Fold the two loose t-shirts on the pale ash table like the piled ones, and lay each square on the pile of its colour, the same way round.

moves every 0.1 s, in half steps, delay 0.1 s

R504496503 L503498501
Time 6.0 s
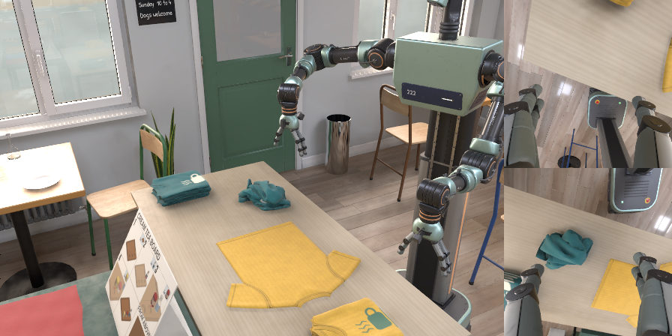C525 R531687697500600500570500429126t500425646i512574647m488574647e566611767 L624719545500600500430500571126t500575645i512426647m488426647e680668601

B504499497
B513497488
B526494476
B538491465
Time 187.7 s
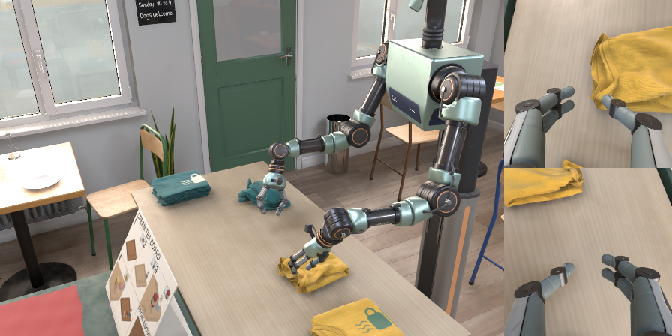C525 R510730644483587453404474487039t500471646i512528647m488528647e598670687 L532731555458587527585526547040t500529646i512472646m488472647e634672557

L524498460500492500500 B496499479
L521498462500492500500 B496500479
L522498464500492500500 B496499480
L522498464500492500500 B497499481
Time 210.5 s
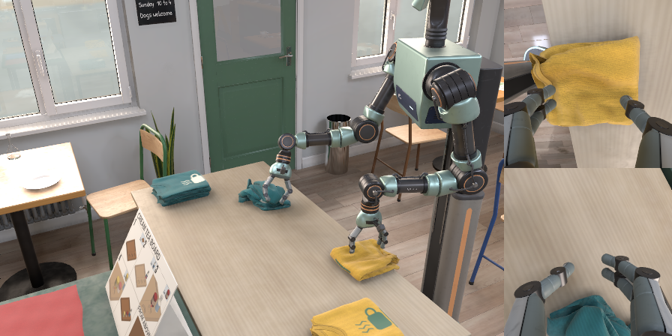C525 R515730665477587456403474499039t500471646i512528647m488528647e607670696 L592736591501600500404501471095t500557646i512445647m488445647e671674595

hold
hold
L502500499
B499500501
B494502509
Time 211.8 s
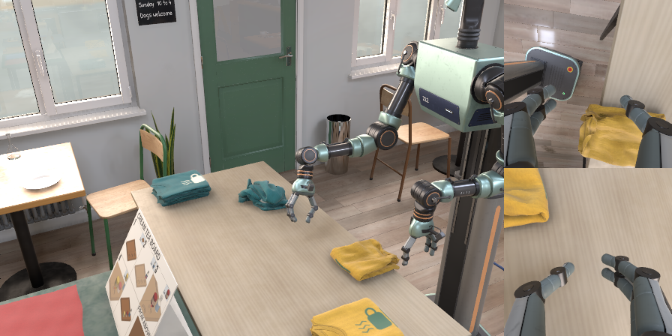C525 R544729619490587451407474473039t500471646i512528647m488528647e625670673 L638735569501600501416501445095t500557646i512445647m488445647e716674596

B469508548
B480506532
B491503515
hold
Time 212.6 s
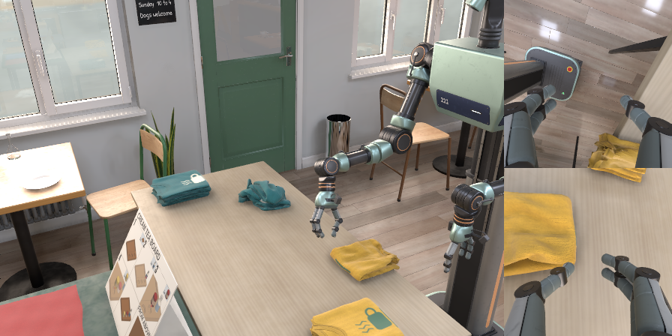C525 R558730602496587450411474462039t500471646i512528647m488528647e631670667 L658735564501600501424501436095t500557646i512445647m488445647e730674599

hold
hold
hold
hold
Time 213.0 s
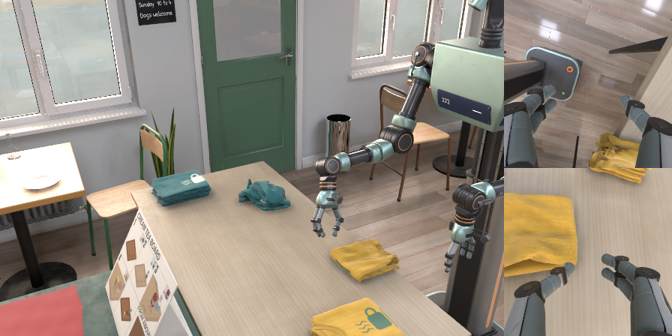C525 R559729602496587450411474462039t500471646i512528647m488528647e632670667 L659735564501600501424501436095t500557646i512445647m488445647e730674599

hold
R508498507496494500500t500493500i500507500m500507500 L500500504506498503500t500502500i500497500m500497500
R515498515491490500500t500485500i500515500m500515500 L497502506513498507500
R517498520489486501500t500478500i500522500m500522500 L493504508515496508500
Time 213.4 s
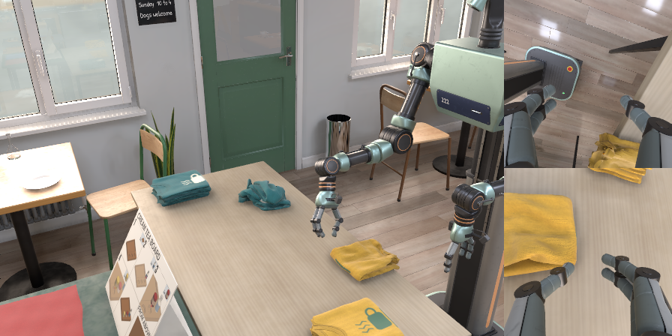C525 R560730603498586449412473460045t500468646i512531647m488531647e632670669 L659735565499600503424502435097t500558646i512444647m488443647e731674596

R519496519488486502500t500475500i500525500m500525500 L491504509518494509500
R521498523488486502500i500518499 L491504509520492508500
R522498525485484501500t500490499 L489506510523492508500
R525498525483484502500 L490506512523492510500
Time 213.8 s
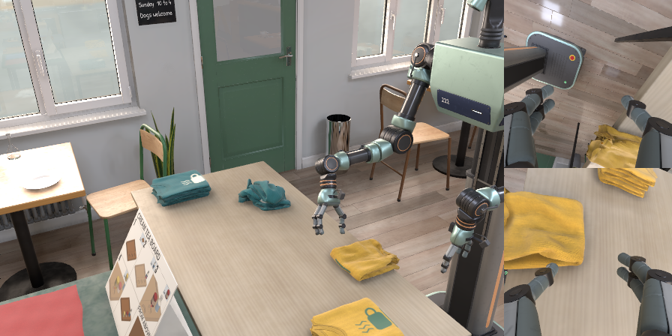C525 R564729607502581442417469454096t500442646i512556647m488556647e634673675 L656736567494598516427507432099t500559646i512442647m488442647e733675588

R526498527481484503500 L489506513525490509500
R528498528482486505500 L490508515527488508500
R529498530480486506500 L487510514528486510500
R529498530479486507500 L487510514530484509500
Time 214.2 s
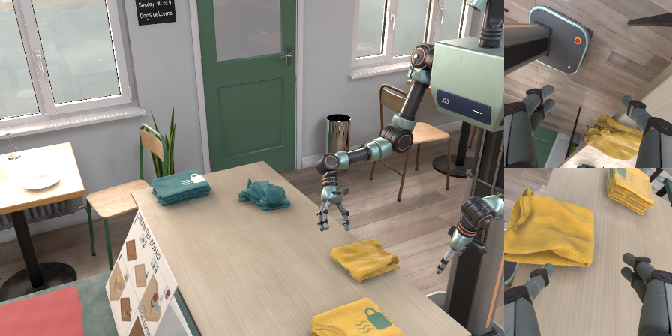C525 R569729612507573432423460450100t500441645i512558647m488558647e638675684 L654738570486593533431515429099t500559646i512442647m488442647e736674579

R531500529479488507500 L487508514530484509500
R536502530479488507500 L487508514531482508500
R536502529479490507500 L488510515531480506500
R531500524483492507500 L489508513527482504500
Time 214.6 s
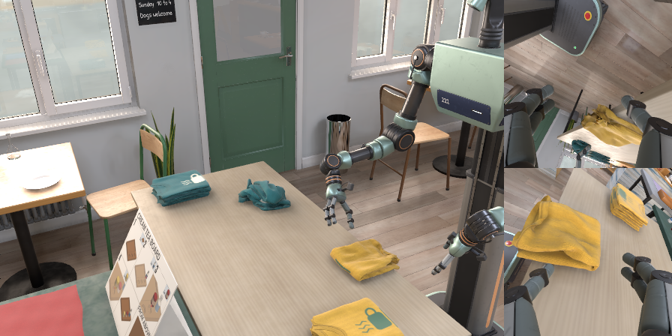C525 R576729618510563423430449450100t500441645i512558646m488558647e643677693 L650740573476583550439527425099t500559646i512442647m488442647e736673572

R525500518486496507500 L492506511522486502500
R522500516489498506500 L493504508517488502500
R524502515488498504500 L493506508517488502500
R524500515489498506500 L493506508517486502500
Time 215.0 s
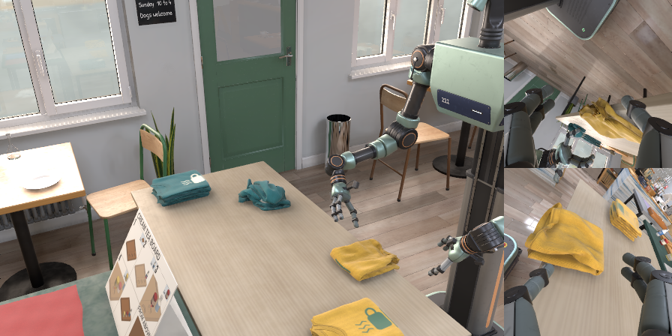C525 R581729621509556417434441453100t500441645i512558646m488558647e647677698 L648741575468574559447538424099t500559646i512442647m488442647e736673571

R525502514489498506500 L494506510516486501500
R526502516489498506500 L494506510516486501500
R525502514489498506500 L491504509516486501500
R525502514490500507500 L491504509518486500500
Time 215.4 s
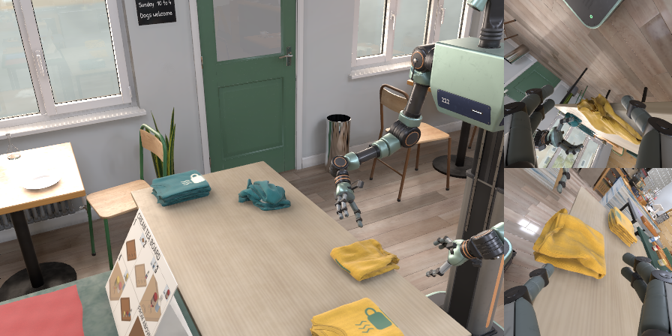C525 R586730624508549413437435457100t500441645i512558646m488558647e652677702 L646743577462566564454547425099t500559646i512442647m488442647e735674570

R525502514490500507500 L493506508518486500500
R527502513490500507500 L494506510518486500500
R527502513490500507500 L494506510516486501500
R527504513492502506500 L494506510518486500500
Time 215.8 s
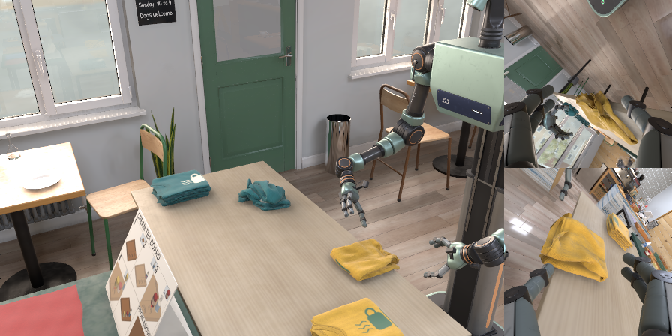C525 R591730626506544410441429461100t500441645i512558646m488558647e657677706 L644744579456558568462557427099t500559646i512442647m488442647e734674571

R529506512492502506500 L493506508518484500500
R528504510492502506500 L493504508517484498500
R527504508490502507500 L493506508517484498500
R527504508492504506500 L493506508517484498500
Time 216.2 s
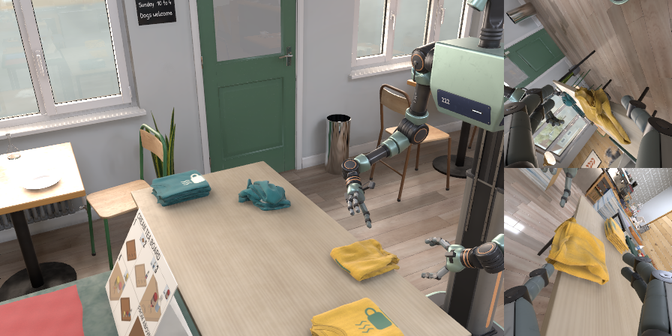C525 R596731628503539408444424467100t500441645i512558646m488558647e663676709 L642745581449550570471566431099t500559646i512442647m488442647e732675572

R527506508492504506500 L491506509517484498500
R526506507493504508500 L492506511516484496500
R526508507495504507500 L494506510516484496500
R523506506495504507500 L494506510516484496500
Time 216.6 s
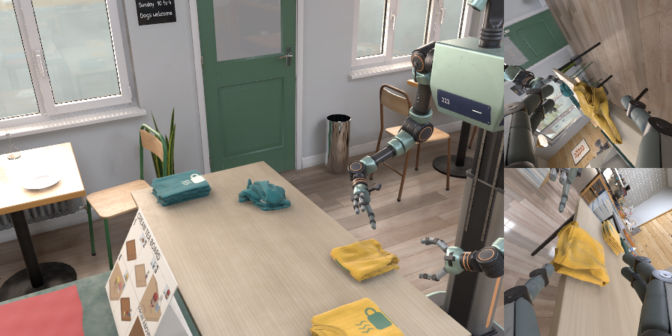C525 R601733630498534406447420472100t500441645i512558646m488558647e668676710 L640746583442543569480575437099t500559646i512442647m488442647e731675573

R522508504495504507500 L493506508518484495500
R523508501495504507500 L493504508518484495500
R522510502495504507500 L493504508516484496500
R522510502497506506500 L494506510516484496500
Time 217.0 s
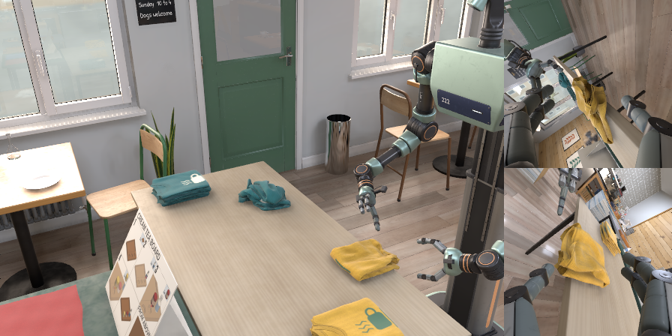C525 R605735630494530405451416476100t500441645i512558646m488558647e672675710 L638748584435536567489583445099t500559646i512442647m488442647e730676575

R521510500497506506500 L493506508516484496500
R520510499497506506500 L493506508516484496500
R515512499497506506500 L491504509515484494500
R515512499497506506500 L491504509515484494500
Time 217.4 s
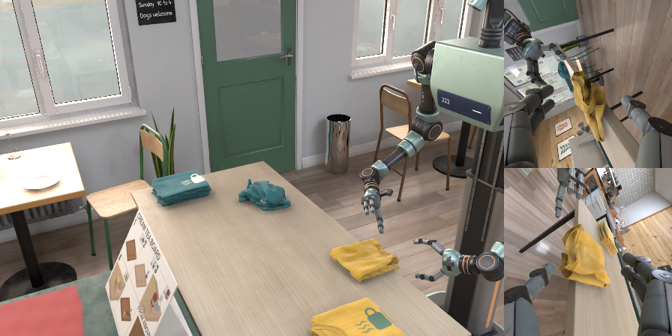C525 R609737630488528405454414481100t500441645i512558646m488558647e676675709 L637749586428531563498589454099t500559646i512442647m488442647e728676578

R514512497499506507500 L493506508515484494500
R513512495499506507500 L493506508515484494500
R512512493498506505500 L493504508513484495500
R511514492498506505500 L495504507513486495500
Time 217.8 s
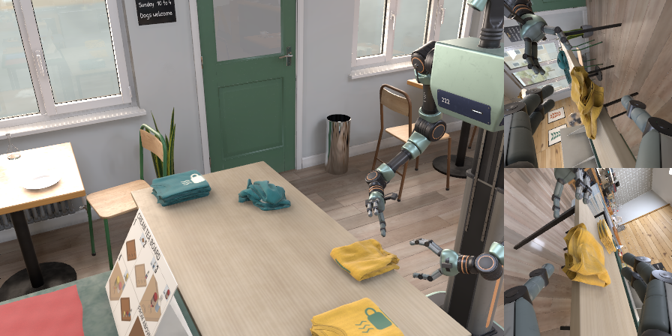C525 R612740629483526405457411484100t500441645i512558646m488558647e679674707 L634750588423527557507593464099t500559646i512442647m488442647e728676580

R510514493500506504500 L495504507513486495500
R504508495 L496502505509490495500
R502502499501500502500 L499500503504496498500
hold
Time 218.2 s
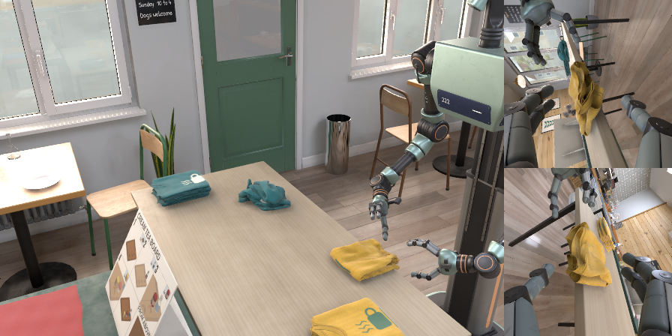C525 R613742628479525405459410485100t500441645i512558646m488558647e680675706 L633751589419526553512595472099t500559646i512442647m488442647e727676582

hold
R504504498499504503500 L497502504505494497500
R507512492500506504500 L495504507511488494500
R511522487501508506500 L492506511519480492500
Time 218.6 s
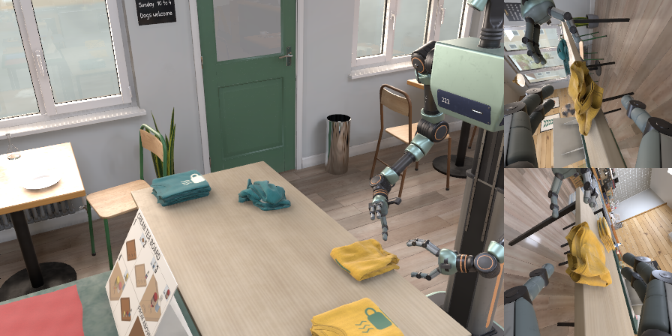C525 R613743628478525406460409486100t500441645i512558646m488558647e681675705 L633751589418525551514596475099t500559646i512442647m488442647e727677583

R509526484502510508500 L489506513522476491500
R508528480503512510500 L487508514524474490500
R505528479503512510500 L487508514524474490500
R506526481505510509500 L489506513521476489500
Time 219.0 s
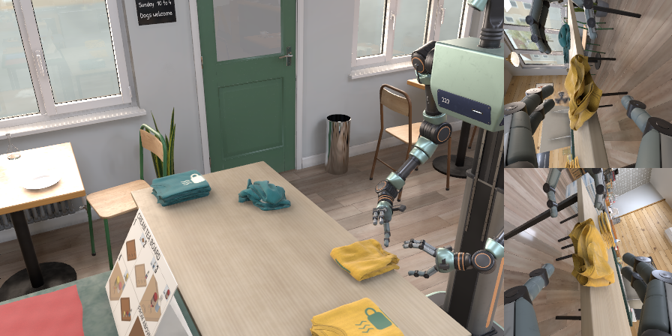C525 R615748624470524408465407487100t500441645i512558646m488558647e681675699 L630753591412524541523597493099t500559646i512442647m488442647e726676589

R507524483506508506500 L489506510519478490500
R505522484506508506500 L491504509518480491500
R503520485505508504500 L493506508516484492500
L494502506509490495500
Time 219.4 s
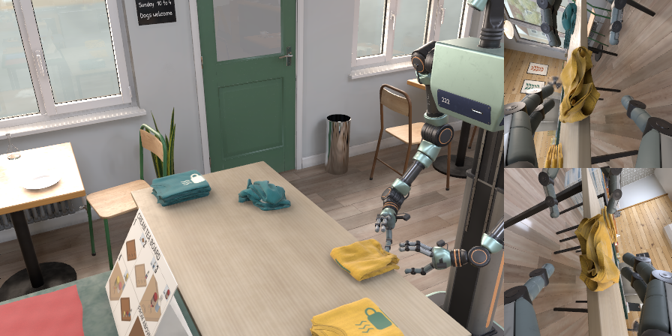C525 R615754621463526411468406486100t500441645i512558646m488558647e681676694 L628754593408526530530595511099t500559646i512442647m488442647e726676593

hold
R500500500
hold
hold
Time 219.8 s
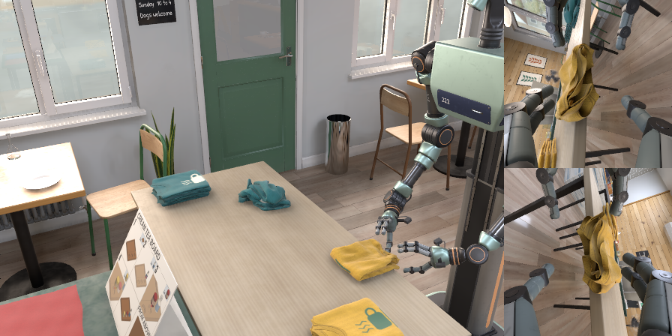C525 R615755620461526412468406486100t500441645i512558646m488558647e681676693 L627755593408526528531594514099t500559646i512442647m488442647e726676594

R488498495 L488498495
R474498489 L474498489
R460498485 L461498482
R453500484 L456500480
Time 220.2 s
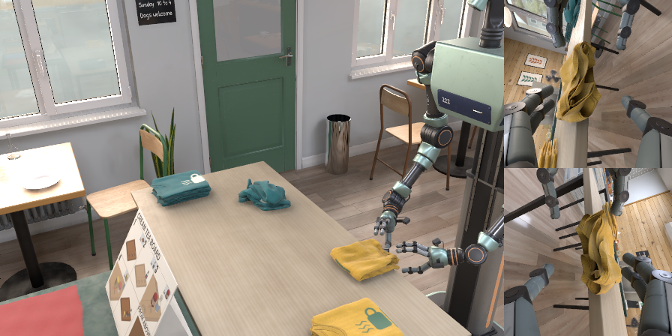C525 R612754618461526412469406486100t500441645i512558646m488558647e677677692 L624755592408526528531594514099t500559646i512442647m488442647e722677592

R450500483 L453500480
R452498482501500502500 L453498480
R459498483 L459498483
R468498487t500503500i500497500m500498500 L467498486t500498500i500502500m500503500
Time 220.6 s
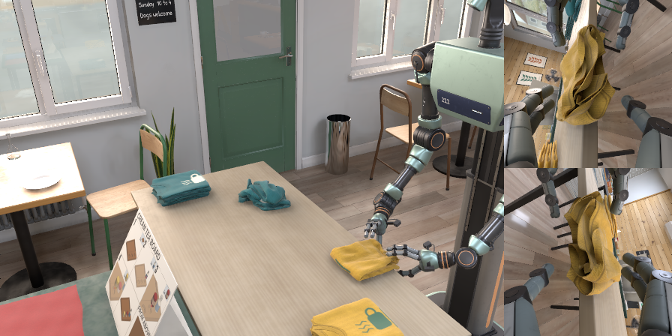C525 R602755615461526412469406486100t500441645i512558646m488558647e669678689 L614755588408526528531594514099t500559646i512442647m488442647e715678589

R481498494t500507500 L482498491t500495500
R496498500t500505500i500497500 L496496497i500502500m500503500
R503496501t500501500i500499500m500501500 Li500502500m500503500
R505494502t500505501i500494501m500495501 L504494503t500490501i500508501m500508501
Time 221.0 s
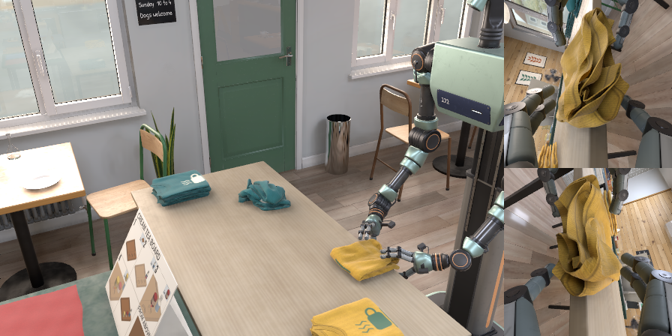C525 R598755614461526412469406486093t500446645i512555646m488556647e667678688 L611754586408526528531594514093t500555646i512444647m488445647e713678588

Rt500499500i500496500m500497500 L504496503t500499500i500504500m500505500
R503496501t500502500i500495500m500492500 L504496503t500499500i500504500m500505500
R503494501t500501499i500496499m500497499 Lt500501499i500503499m500503499
Rt500507500i500495500m500497500 L503496501i500504500m500504500
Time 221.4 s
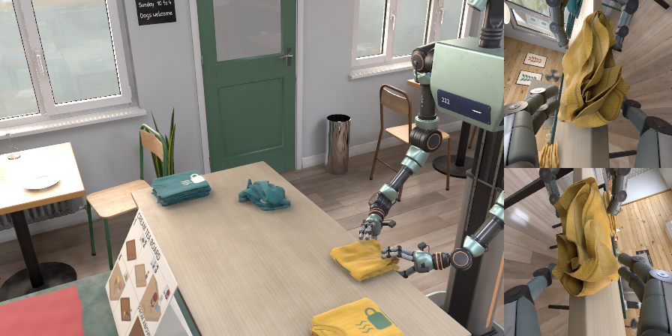C525 R599754614461526412469406485087t500447646i512551647m488551647e668678689 L611754587408526528531594514084t500552646i512449647m488451647e714678588

R503494501t500502500i500495500m500496500 L503494501t500498499i500504500m500504500
Rt500506500i500494500m500495500 L504494503t500496500i500505500m500505500
R504496503t500502500i500495500 L504496503t500496500m500505500
R504496503t500506500i500495500m500496500 L504496503t500493500i500505500m500505500
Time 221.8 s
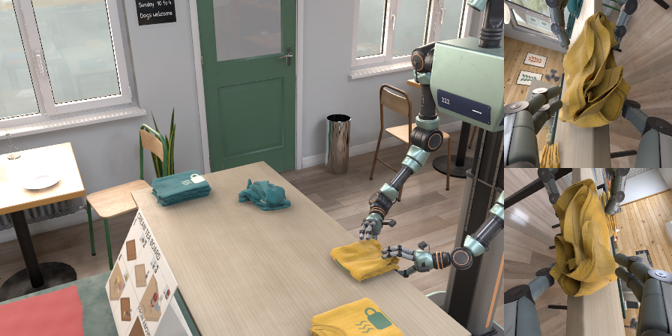C525 R599753614461526412469406486076t500452646i512545646m488547647e669678689 L611753587408526528531594514077t500549646i512454647m488456646e714678589

R504496503t500507500i500495500m500495500 Lt500497500i500505500m500504500
R505498502t500506500i500495500m500495500 L504496503t500494500i500505500m500505500
R506498503t500504500i500495500m500495500 L505496502i500505500m500505500
Rt500504500i500495500m500495500 Lt500495500i500505500m500505500
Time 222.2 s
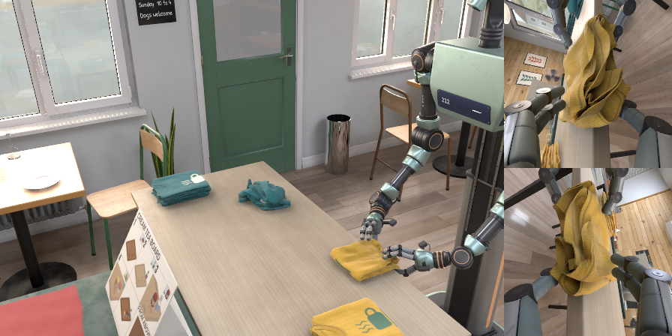C525 R600753614461526412469406486065t500459646i512539646m488542647e670678690 L612753587408526528531594514066t500543646i512460647m488461647e715678589

R504496503t500505500i500495500m500495500 L505498502t500495500i500505500m500505500
R505496502t500505500i500495500m500495500 L505498502t500495500i500505500m500505500
Rt500505500i500495500m500495500 L506498503t500495500i500505500m500505500
R505498502t500505500i500495500m500495500 Lt500495500i500505500m500505500
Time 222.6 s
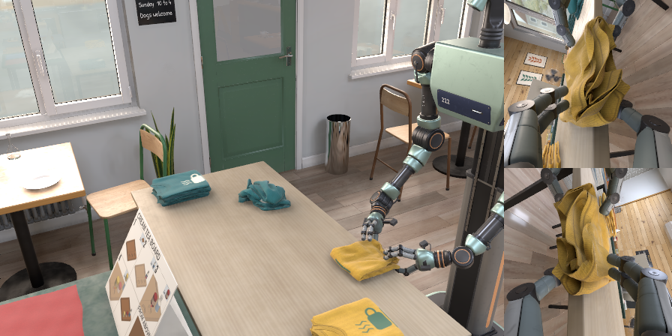C525 R600752615461526412469406486054t500464646i512534646m488537647e671678690 L613752587408526528531594514054t500537646i512465647m488466647e716678590

Rt500505500i500495500m500495500 L505498502t500495500i500505500m500505500
R505498502t500505500i500495500m500495500 L505496502t500495500i500505500m500505500
R505496502t500505500i500495500m500495500 Lt500495500i500505500m500505500
R506498503t500505500i500495500m500494500 L504498503t500495500i500506500m500505500
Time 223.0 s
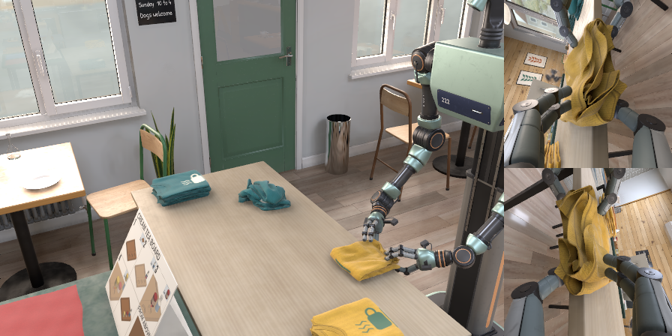C525 R601752615461526412469406486043t500470646i512528646m488531647e672678690 L614752588408526528531594514043t500531646i512470647m488472647e717678590

Rt500505500i500496500m500494500 L504498503t500495500i500505500m500505500
R504500503t500505500i500495500m500494500 L506498503t500495500i500505500m500505500
R506498503t500505500i500496500m500494500 Lt500495500i500505500m500505500
R506498503t500505499m500496499 L506500503t500495500i500506500m500505500
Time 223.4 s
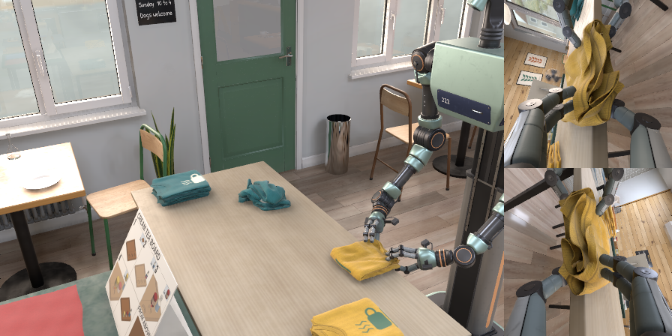C525 R602752615461526412469406486031t500475646i512523646m488524647e672678691 L614752588408526528531594514032t500526646i512476647m488477647e718678591

R505498502t500514495i500490497m500489497 Lt500495500i500505500m500505500
R505498502t500523491i500483494m500482494 L506500503t500495499i500504499m500504499
R505498502t500522490i500482493m500482493 L505498502t500486495i500511496m500511496
R504498503t500516493i500486495m500486495 L505498502t500478490i500517493m500518493
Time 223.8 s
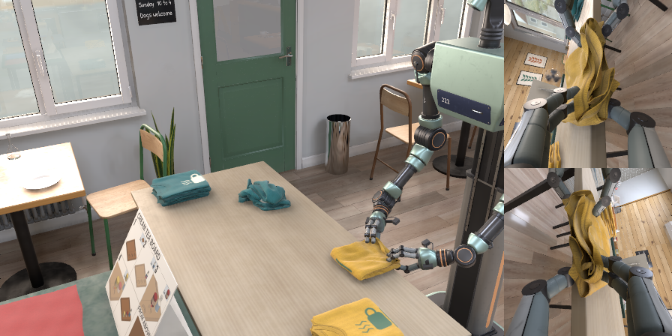C525 R603752616461526412469406486005t500491641i512513644m488513644e673678691 L615752589408526528531594514021t500520645i512482646m488481647e718677591

R504498503i500487496m500487495 Lt500478490i500517493m500518493
L503498501i500513495m500515494
Rt500514494i500487495m500486495
Ri500487495 Li500514495
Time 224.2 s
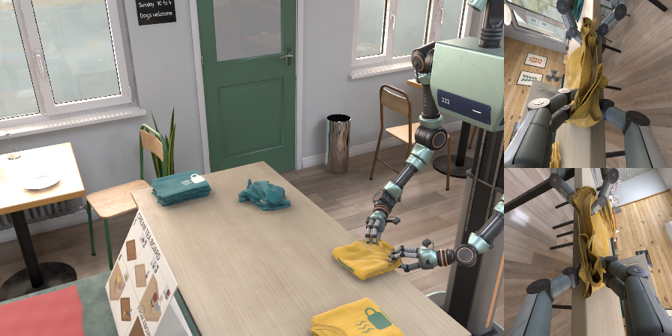C525 R603752616461526412469406486004t500491641i512512644m488513644e673678691 L615752589408526528531594514004t500509641i512488644m488487645e719677591

Rt500515493i500486495 Lt500486493m500515494
Rm500485494
Rt500515492i500485494 Lt500485493
Rt500516492
Li500514494m500516494
hold
Rm500484494
Lt500484492i500515494
Ri500485494
Ri500484493
Rt500517491m500484493 Lm500517493
R502500499
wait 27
R500486500499500498500 L500484500501502497500
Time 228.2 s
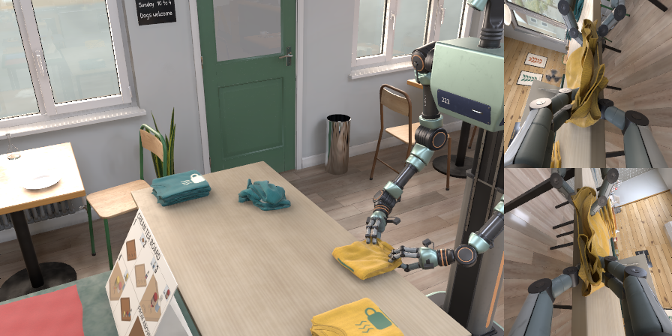C525 R603752616461526412469406486004t500491642i512511645m488512646e673678691 L616752589408526528531594514004t500510642i512489645m488488646e719677591

R498470501501498497500 L499470498
R497460499502498495500 L498460496503502496500t500483492
R495454498502498495500 L497456499504502495500i500516493
R494450497502498490500 L492450497505502493500
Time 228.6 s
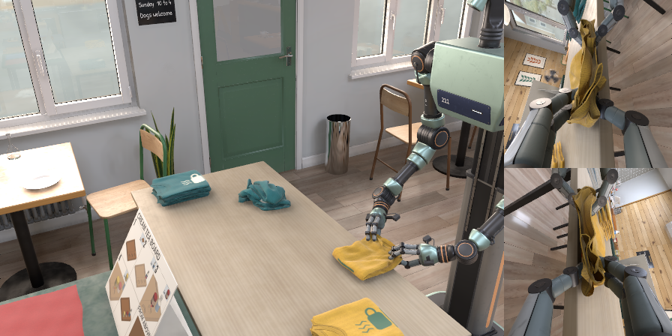C525 R603746616463528411466407485003t500491642i512511645m488512645e678677693 L615746588409528530534593515004t500510643i512489645m488489645e724676593

R488446495504496486500 L488446495508504489500t500483491
R485444492507496483500 L485442492509504484500m500516493
R480442492508496480500 L482442491510504481500
R479438491507496478500 L479438491512504480500
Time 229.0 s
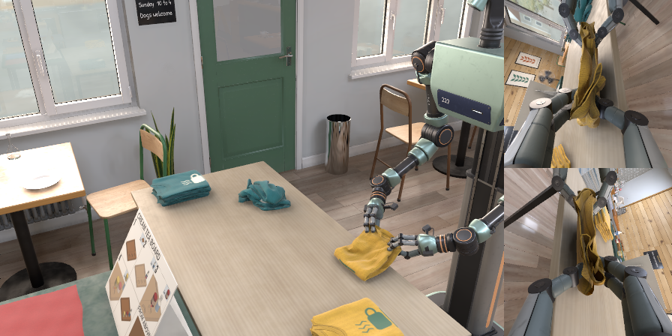C525 R600736614468535412458412480003t500491642i512511645m488512645e681676695 L612735587413535534543588519004t500510643i512489645m488489645e727675595

R477438492507496478500 L480438488512504480500
R480436492507498478500 L480438488512502480500
R480434492506498481500 L481434490511502483500
R485432492505498484500 L485430492509502486500
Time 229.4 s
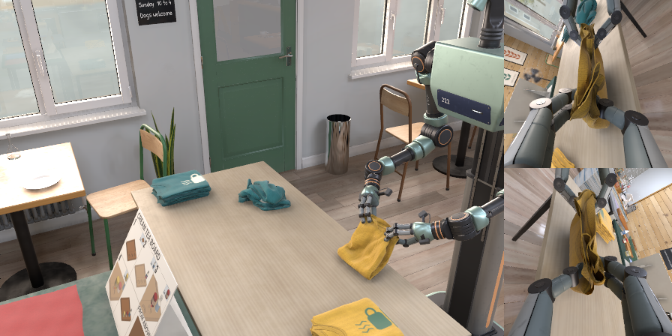C525 R596723613476543413446420475003t500491643i512511645m488512645e679676694 L608723585419544539555580525004t500510643i512489645m488489645e725676594

R487430493504498486500 L488430495507500487500
R492430497505500488500 L492430497506500490500
R495428498503500489500 L495428498506500490500
R497428499503500489500 L499428498506502490500
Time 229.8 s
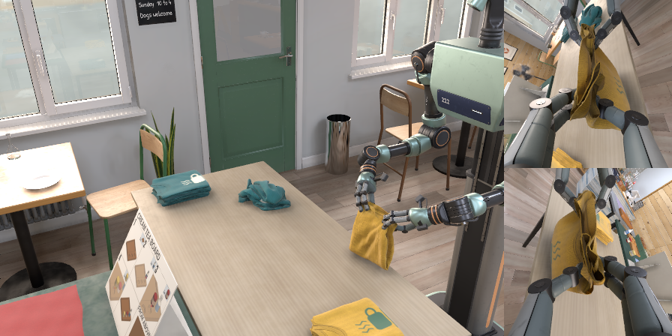C525 R593709611481549415438426472003t500491643i512511645m488512645e677677693 L606709584423549541562574528004t500510643i512489645m488489645e722677593

R500428500503500489500 L502428499506500490500t500482491
R504432500503500489500 L503432501504500491500
R505432502503498489500 L504432503504502491500
R506432503504498491500 L506434503504502491500m500516493
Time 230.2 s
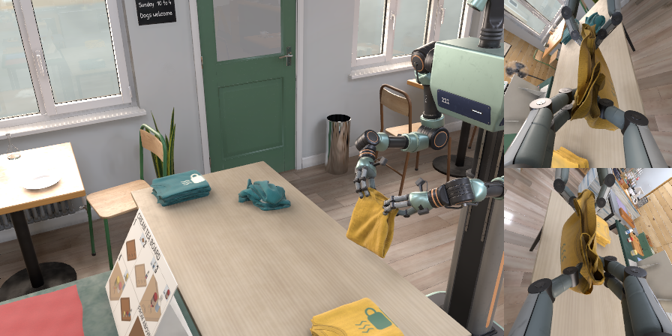C525 R593695611485552416433432470003t500491643i512511645m488512645e674678690 L606695584427553543567568530004t500510643i512489645m488489645e718677593

R507436505504500491500 L508436503505500493500
R509438504503500492500 L509438504505500493500
R511442503503498492500 L509442504505500493500i500517493
R508446503503498492500 L509446504505502493500
